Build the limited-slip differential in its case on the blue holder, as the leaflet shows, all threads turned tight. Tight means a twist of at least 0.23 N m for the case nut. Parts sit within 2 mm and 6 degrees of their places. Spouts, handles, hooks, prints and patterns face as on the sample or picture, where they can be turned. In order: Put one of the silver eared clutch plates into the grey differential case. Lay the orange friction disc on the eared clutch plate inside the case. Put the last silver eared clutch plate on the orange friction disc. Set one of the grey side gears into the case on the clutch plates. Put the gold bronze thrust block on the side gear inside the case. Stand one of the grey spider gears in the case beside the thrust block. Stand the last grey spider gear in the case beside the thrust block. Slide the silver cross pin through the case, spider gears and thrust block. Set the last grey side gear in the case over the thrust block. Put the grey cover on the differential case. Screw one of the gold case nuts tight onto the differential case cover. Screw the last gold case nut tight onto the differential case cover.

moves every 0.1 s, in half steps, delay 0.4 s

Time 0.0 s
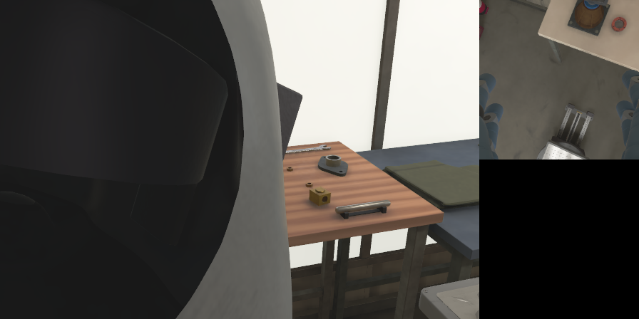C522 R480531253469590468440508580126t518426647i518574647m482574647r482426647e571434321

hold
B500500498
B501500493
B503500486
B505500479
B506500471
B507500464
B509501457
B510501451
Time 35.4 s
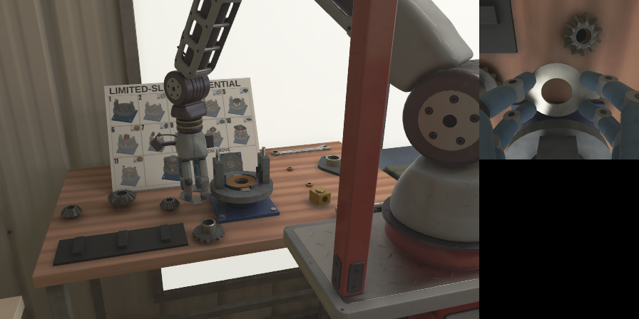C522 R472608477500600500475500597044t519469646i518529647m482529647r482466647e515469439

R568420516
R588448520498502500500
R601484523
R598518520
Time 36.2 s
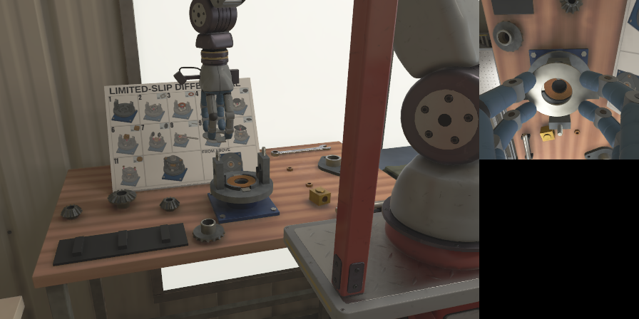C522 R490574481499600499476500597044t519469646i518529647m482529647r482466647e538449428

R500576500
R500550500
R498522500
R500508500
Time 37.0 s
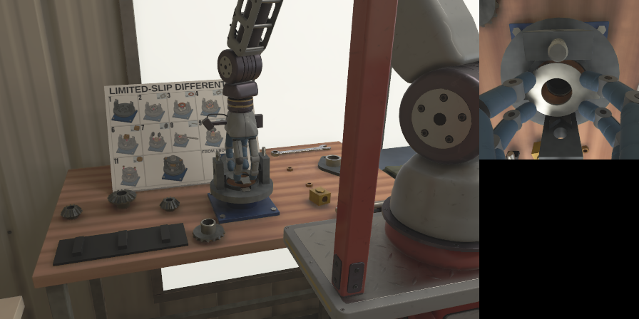C522 R501601483500600499476501597044t519469646i518529647m482529647r482466647e533459442

R499518504
R500512502
hold
hold
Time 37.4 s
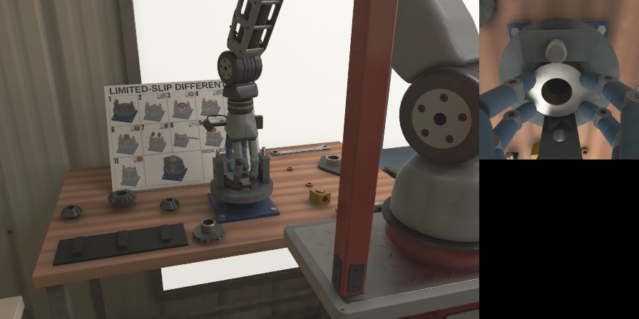C522 R501602484500600499476501597044t519469646i518529647m482529647r482466647e533459442

Rm500481495
Rt499506499i500488497m500487497r500515497
Rt499499500i500500499m500499499r500505499
Rt499494500i500508500m500508500r500497500
Rt499493500i500509500m500509500r500496500
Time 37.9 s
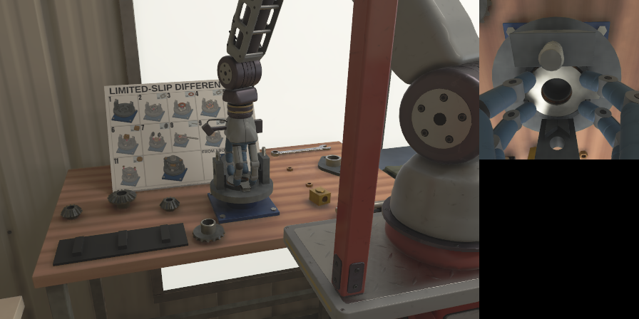C522 R501604484500600500476500597044t519469646i518529647m482529647r482465647e531461444

Ri500509500m500509500r500495500
Ri500504500m500505500r500495500
Rm500501500
Rr500497500
hold
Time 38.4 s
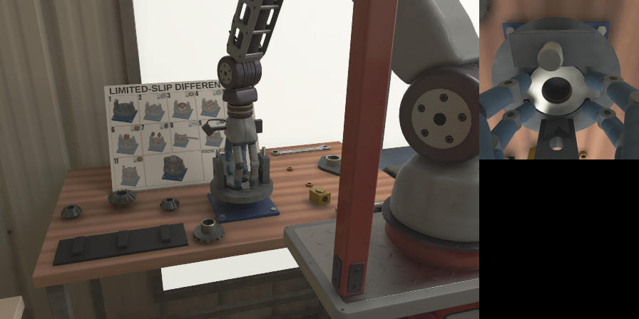C522 R501605484500600500476500597056t518463646i518536647m482536647r482464647e531461444

hold
R500482500t500496500i500504500m500504500r500495500
R498460500t500494500i500506500m500506500r500492500
R496430499r500495500
R487414501r500499500
R465408500
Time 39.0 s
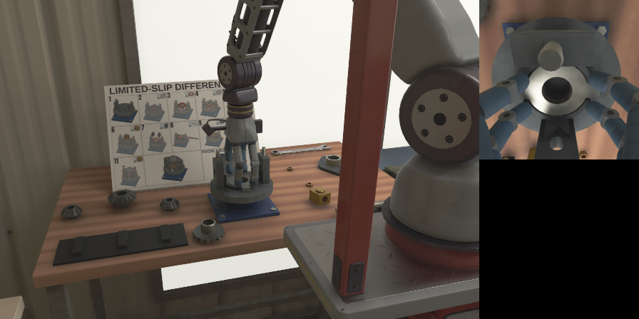C522 R501605484500600500476500597060t518462646i518538646m482538647r482460646e531461444

R436418502
R407446501
R390478504
R384508504
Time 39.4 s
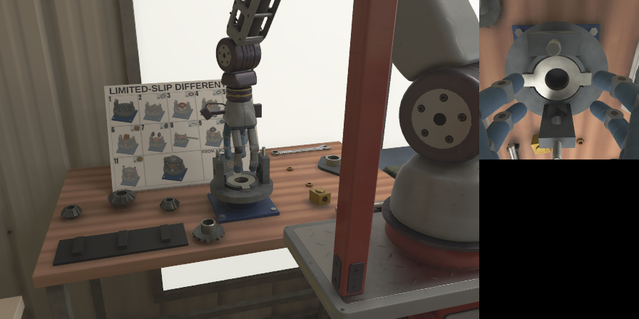C522 R500592484500600500476500597071t518456646i518544647m482543647r482455646e536455437

R384522504
R385530502
R385532502500502500500
R385534502
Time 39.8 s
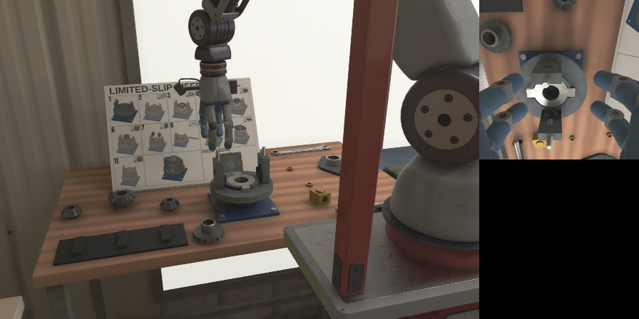C522 R483581485500600500475500597072t518456646i518544646m482544647r482455646e531454433

R386538505
R388542503500500502500
R392550504
R405562503
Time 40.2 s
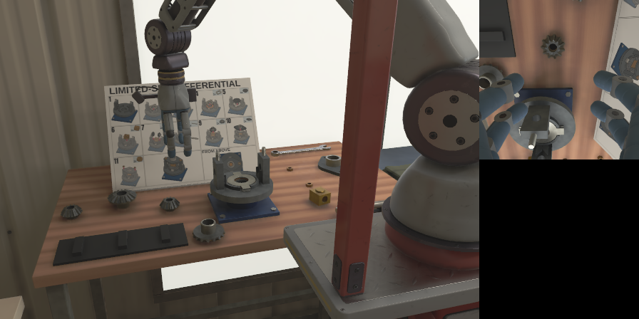C522 R460586485501600500476500597072t518456646i518544646m482544647r482455646e517465436

R421570503
R451564501
R473550500
R492528500
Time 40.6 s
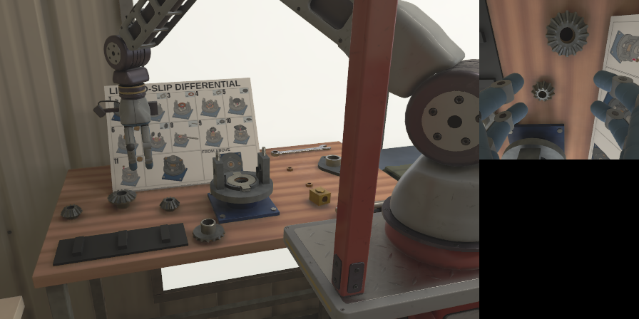C522 R437594486501600499476501597072t518456646i518544646m482544647r482455646e502482439

hold
hold
hold
R500514500
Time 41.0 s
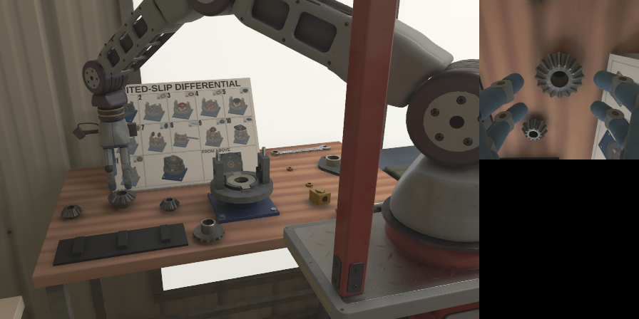C522 R426607486501600499476501597072t518456646i518544646m482544647r482455646e494497441

R500528498
R500538498
R500536498
R500532500
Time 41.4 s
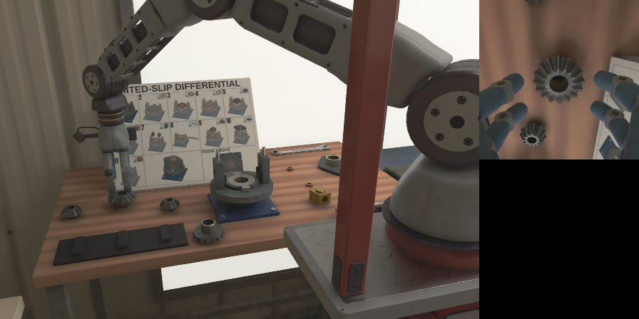C522 R426608486500600500476500597072t518456646i518544646m482544647r482455646e494498441

R500528500
R500516500
hold
hold
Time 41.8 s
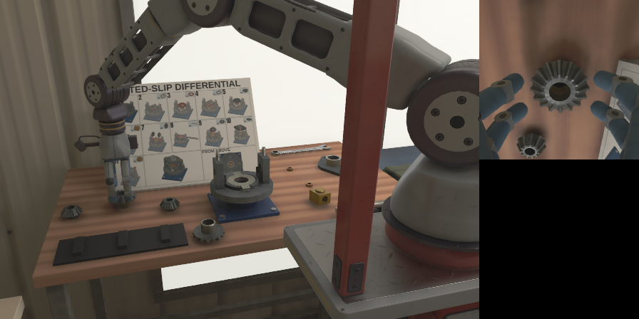C522 R426615486500600500476500597072t518456646i518544646m482544647r482455646e492501441

Rt500502500i500498500m500498500r500502500
Rt500506500i500495500m500495500r500505500
Rt500509500i500491500m500491500r500509500
Rt500511500i500489500m500489500r500511500
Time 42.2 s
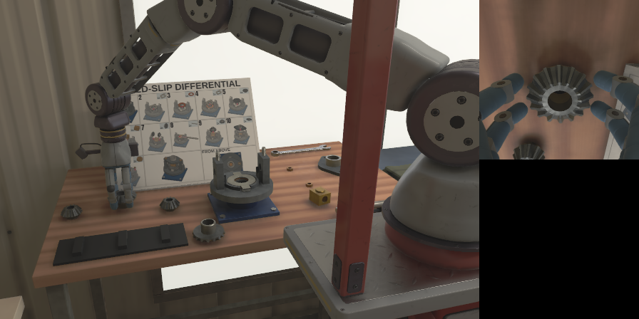C522 R426618486500600500476500597072t518456646i518544646m482544647r482455646e492504442

Rt500511500i500488500m500489500r500512500
Rt501500500i500499500m500499500r500504500
Rt500506499i500490499m500489498r500509499
Rt500513497i500480495m500479495r500519496
R500498500t500519495i500472492m500472492r500526493
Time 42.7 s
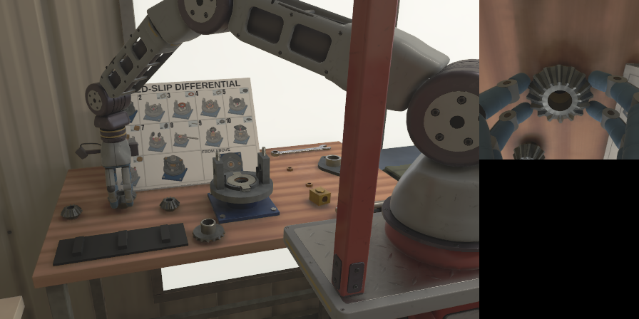C522 R426618486500600500476500597058t518464646i518537647m482537647r482463647e492503442

R502482500i500474493m500473493
R504460501
R518432500m500475494
R539418499
R564414498
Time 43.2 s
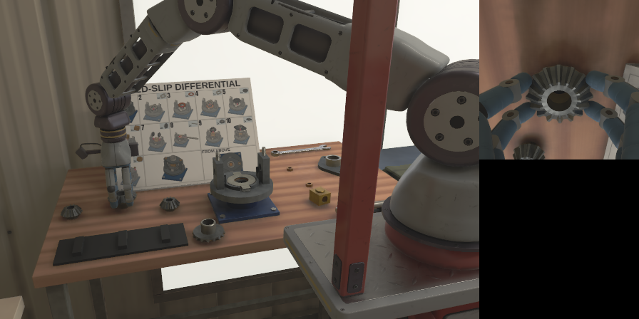C522 R426618486500600500476500597054t518465646i518535646m482535646r482465647e492504442

R580422498
R595430497
R601436496
R604444495
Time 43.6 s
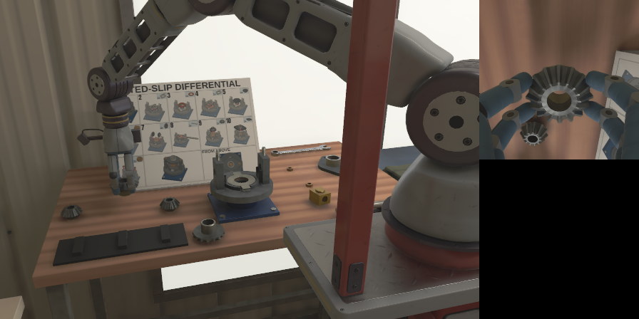C522 R429607486500600500476500597054t519465646i518535646m482535646r482465647e496494441

R604448495
R605450497
R605450497
R607450498
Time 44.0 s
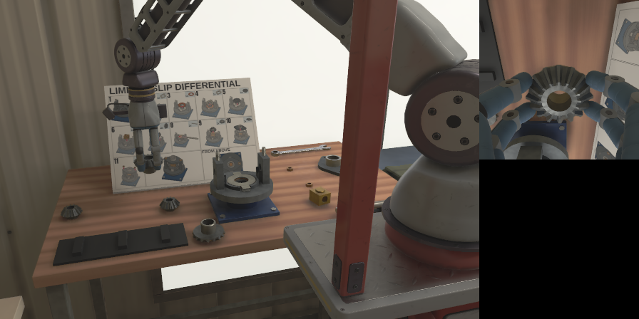C522 R447593485499600500476500597054t519465646i518535646m482535646r482465647e508474438

R608452496
R610462496
R610478496
R597516496
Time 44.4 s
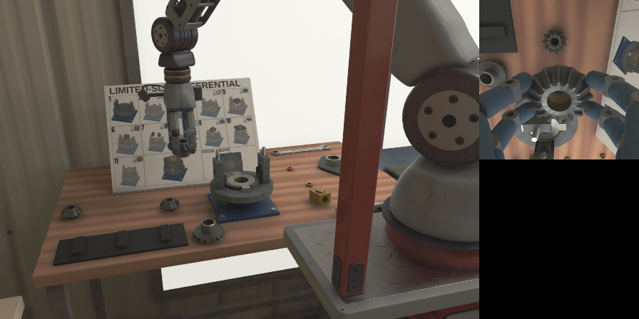C522 R468583485499600500476500597054t519465646i518535646m482535646r482465647e523460434

R577554497
R542584497
R516592500
R500580500
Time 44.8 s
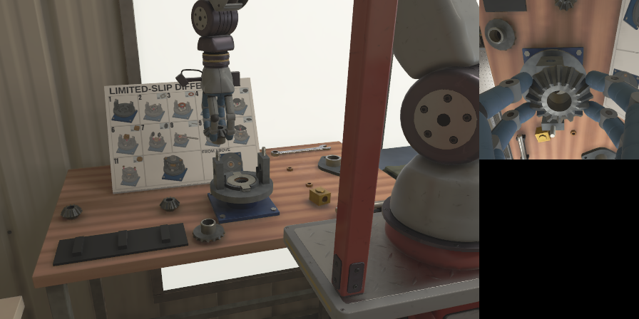C522 R491576484499600500476500597054t519465646i518535646m482535646r482465647e537450430

R500556500
R500526500
R500510500
hold
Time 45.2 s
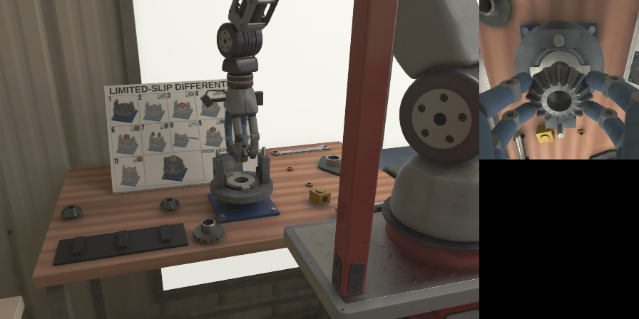C522 R501590483500600500476500597054t519465646i518535646m482535646r482465647e537453436

hold
R500506500498500500500
R500516500498500502500
R500522500498500502500i501475494m501475494r501525493
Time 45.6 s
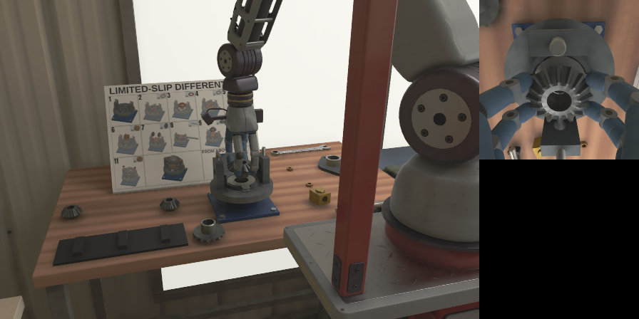C522 R501598483500600500476500597054t519465646i518535646m482535646r482465647e534457440

R500520500i501475494m501475494r501525493
R500518500i501475494m501475494r501525493
R500518500i501475494m501475494r501525493
R500512500t499518496i501475494m501475494r501525493
